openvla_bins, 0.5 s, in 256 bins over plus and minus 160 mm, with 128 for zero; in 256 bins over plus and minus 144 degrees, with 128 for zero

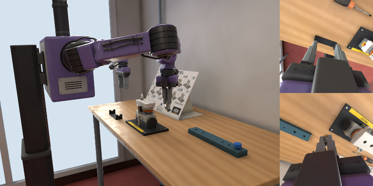R 131 39 1091, 4 98 19, -91 -4 41, 10. L -101 -40 1444, 4 98 20, 58 14 -81, 50. Base. Camera 416, -4 -98 -19

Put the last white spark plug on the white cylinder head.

69 104 178 127 91 120 1 128 128 128 128 128 128 136 128 128 128
